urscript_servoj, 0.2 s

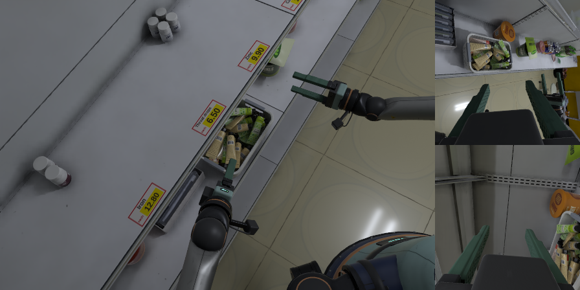R joints 85 15 -120 71 -77 -31 -96, 631 78 321, 62 79 0, -1 0 -100, 60. L joints 60 118 -59 141 -88 32 -96, 376 333 392, 72 -26 -64, 47 -49 73, 60. Torso joints 357. Camera 69 323 1237, 42 2 -91, -20 -97 -11
servoj([1.4797, 0.2679, -2.0896, 1.2472, -1.3402, -0.5443, -1.6819]) # right
rq_move(64) # right
servoj([1.0544, 2.0544, -1.0348, 2.4641, -1.5310, 0.5658, -1.6710]) # left
rq_move(64) # left
set_torso([0.357])

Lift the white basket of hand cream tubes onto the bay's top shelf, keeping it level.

servoj([1.4790, 0.2703, -2.0848, 1.2498, -1.3403, -0.5414, -1.6852]) # right
servoj([1.0577, 2.0534, -1.0347, 2.4636, -1.5287, 0.5701, -1.6714]) # left
set_torso([0.337])
